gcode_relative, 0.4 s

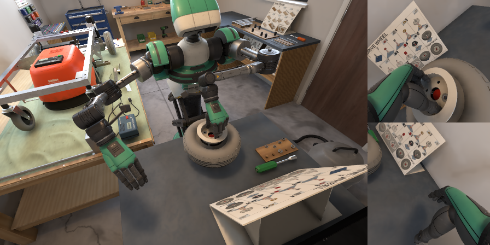R 584 -436 193, 0 0 -100, 89 46 0, 95, tips 15 -8 124, 21 102 126, 4 102 125, -12 103 122, -27 100 104. L 494 -97 146, 1 -1 -100, -100 -1 -1, 45, tips 17 -2 127, 16 -81 129, 6 -44 74, -10 -40 66, -22 -39 59. Base. Camera 939 -349 690, -70 20 -69, 34 94 -7

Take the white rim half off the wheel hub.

T1 G91 G1 X0.0 Y0.0 Z0.0 A0.0 B0.0 C0.0 S95.4
T2 G91 G1 X-0.5 Y-0.4 Z5.3 A0.0 B0.0 C0.0 S96.0
